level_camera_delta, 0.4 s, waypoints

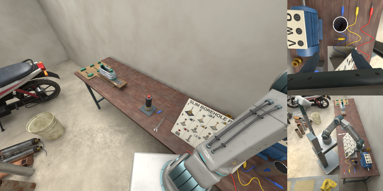R 669 524 163, 7 100 -5, -55 0 -84, 80. Base. Camera 794, 0 73 69, 100 0 0

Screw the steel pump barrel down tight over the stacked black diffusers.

R548602441505482509500 B500500500
